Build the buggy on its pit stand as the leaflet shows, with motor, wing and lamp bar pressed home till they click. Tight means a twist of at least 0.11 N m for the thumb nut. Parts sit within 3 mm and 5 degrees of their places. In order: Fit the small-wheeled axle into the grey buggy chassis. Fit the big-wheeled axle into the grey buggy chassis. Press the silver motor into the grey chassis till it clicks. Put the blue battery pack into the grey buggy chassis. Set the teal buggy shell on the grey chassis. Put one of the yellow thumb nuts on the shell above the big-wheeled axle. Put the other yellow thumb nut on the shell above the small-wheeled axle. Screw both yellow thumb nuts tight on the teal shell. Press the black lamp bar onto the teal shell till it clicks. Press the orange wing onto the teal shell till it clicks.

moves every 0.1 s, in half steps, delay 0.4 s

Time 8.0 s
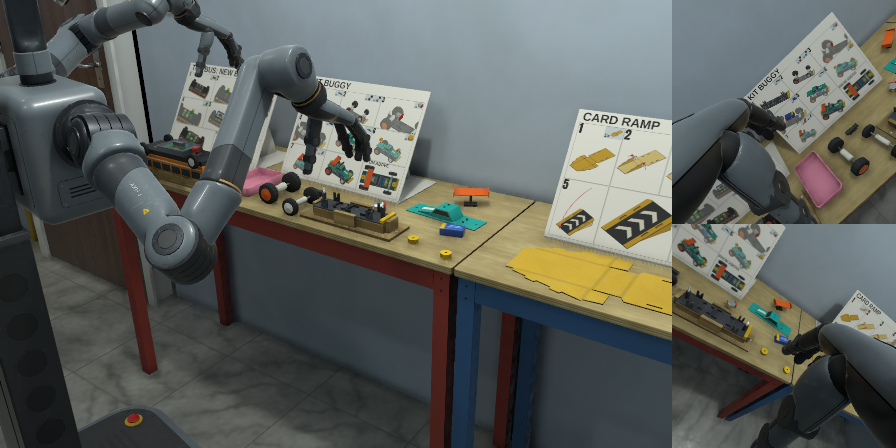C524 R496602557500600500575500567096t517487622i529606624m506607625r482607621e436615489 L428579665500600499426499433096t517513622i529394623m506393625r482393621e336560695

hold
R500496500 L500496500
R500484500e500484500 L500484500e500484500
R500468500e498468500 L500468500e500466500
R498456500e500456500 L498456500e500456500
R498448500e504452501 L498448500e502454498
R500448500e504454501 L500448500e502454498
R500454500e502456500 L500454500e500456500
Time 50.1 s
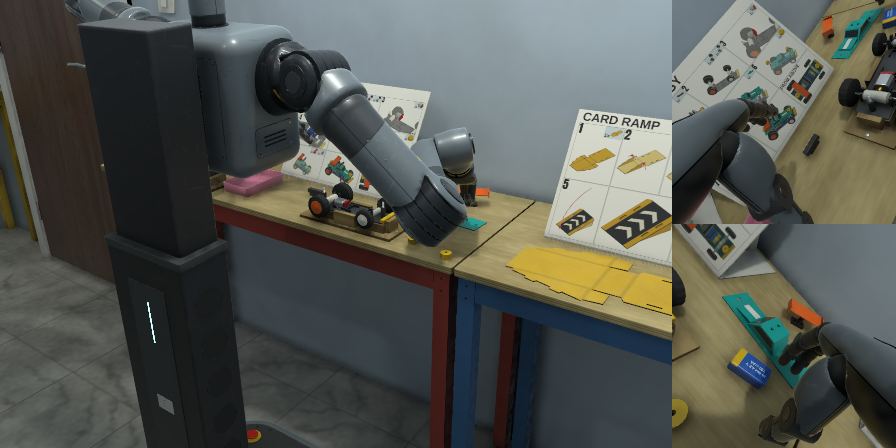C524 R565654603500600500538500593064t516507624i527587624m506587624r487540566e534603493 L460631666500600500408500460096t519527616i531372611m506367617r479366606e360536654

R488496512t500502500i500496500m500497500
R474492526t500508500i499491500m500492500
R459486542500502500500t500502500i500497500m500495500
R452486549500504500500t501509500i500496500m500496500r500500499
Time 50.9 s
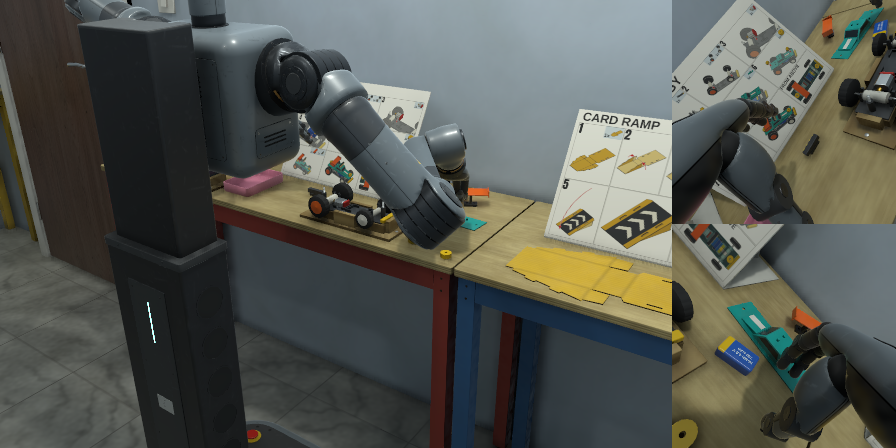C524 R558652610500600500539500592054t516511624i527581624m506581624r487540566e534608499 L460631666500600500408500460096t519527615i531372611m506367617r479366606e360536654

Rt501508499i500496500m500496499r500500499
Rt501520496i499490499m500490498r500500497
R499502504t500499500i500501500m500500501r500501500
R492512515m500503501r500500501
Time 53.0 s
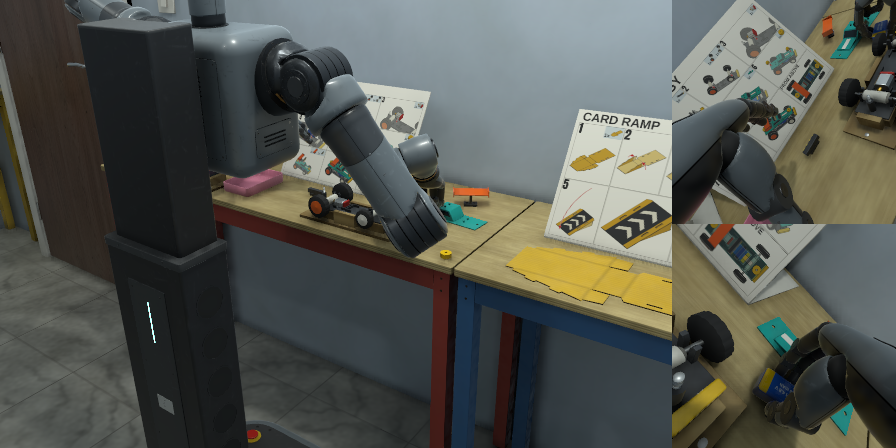C524 R549662620500600500541500591027t517525624i525568625m506568625r487540567e530616508 L460631666500600500408500460096t519527615i531372611m506367617r479366606e360536654

Rr500500497
Rr500500497
Rr500500497
R500498500
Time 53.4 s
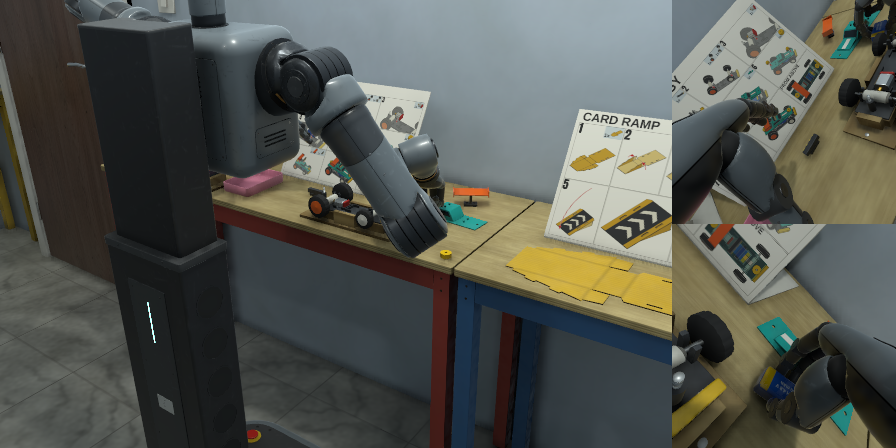C524 R549662620500600500541500591024t517528623i526569624m506568624r487540563e530616508 L460631666500600500408500460096t519527615i531372611m506367617r479366606e360536654

R500486500r500501498
R500472500500496500500
R500466500500484500500
R498464500500470500500m500488495r500501499
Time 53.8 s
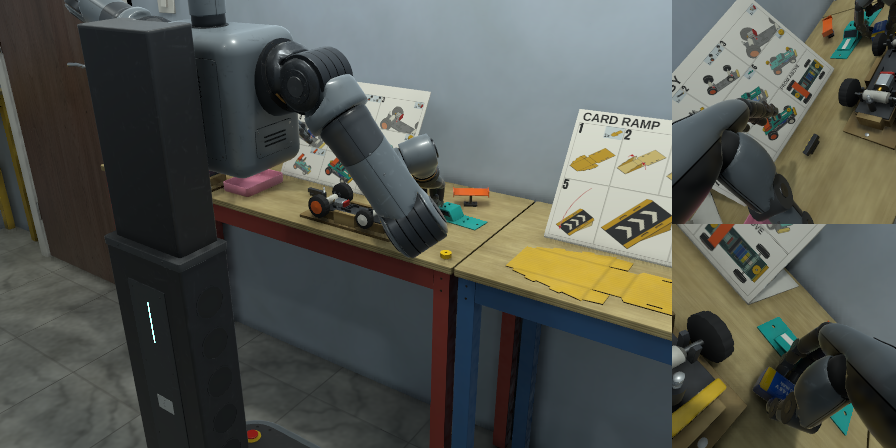C524 R549662620500600500541500591024t517527623i525569624m506568624r487540559e530616508 L460631666500600500408500460096t519528615i531372611m506367617r479366606e360536654

R496456499500456500500
R494448499500446500500
R490442500500438500500
R488438502500434500500
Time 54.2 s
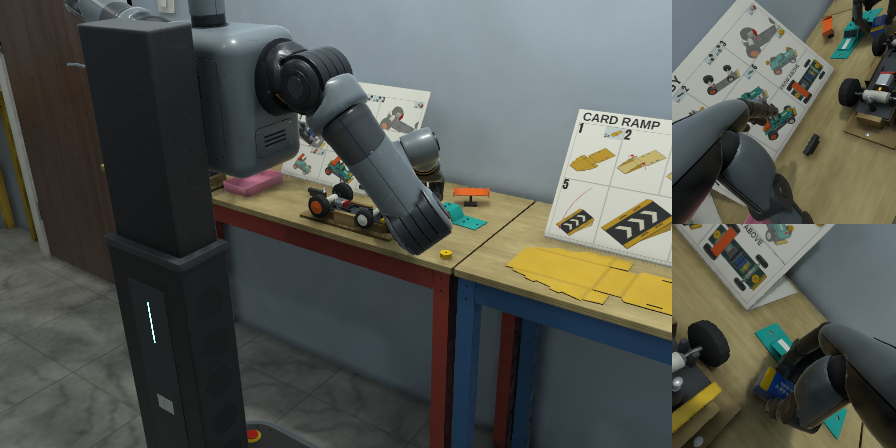C524 R549656620500600500533500595024t517527623i525568624m506568624r487541558e535612507 L460631666500600500408500460096t519528615i531372611m506367617r479366606e360536654

R484434501502432502500
R480436501500432502500
R475438502500432502500
R471442504500432502500
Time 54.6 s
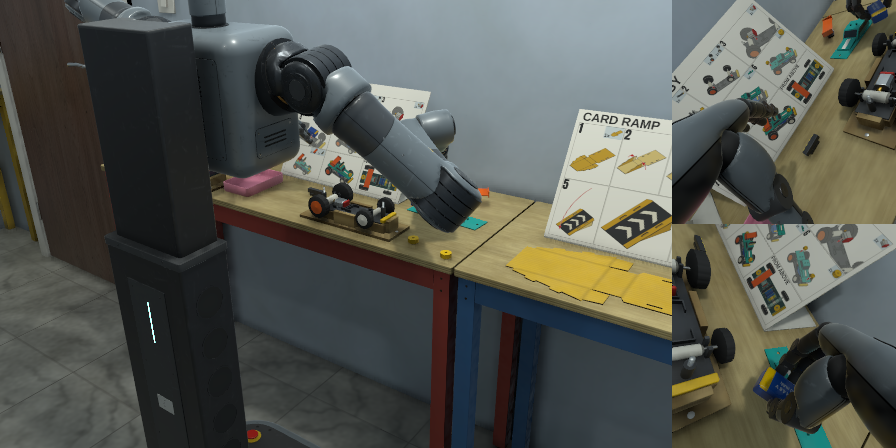C524 R548645620501600500491500600024t517527623i525568624m506568624r487542557e547599508 L460631666500600500408500460096t519528615i531372611m506367617r479366606e360536654

R465444505500432500500
R459450506500432500500
R450462506498432502500
R444478507498432502500
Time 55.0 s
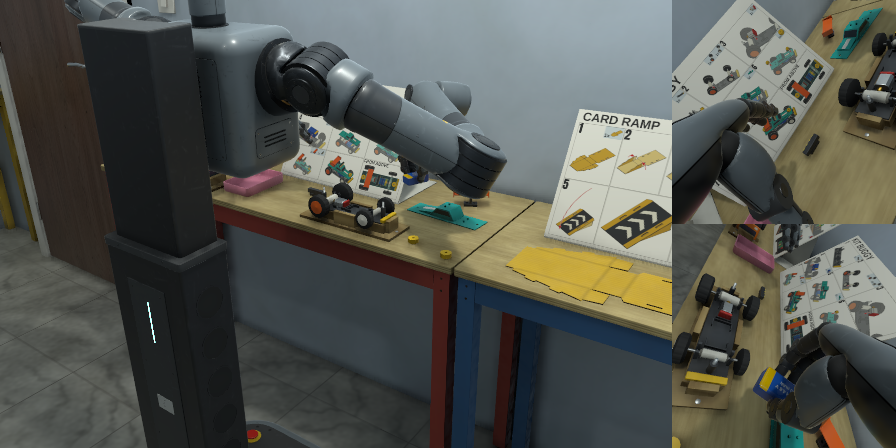C524 R543631621501600500443500582024t517527623i525568624m506568624r487542557e555590515 L460631666500600500408500460096t519528615i531372611m506367617r479366606e360536654

R442502507500432500500
R444524506500432500500
R453540505498432500500
R459548506498432500500
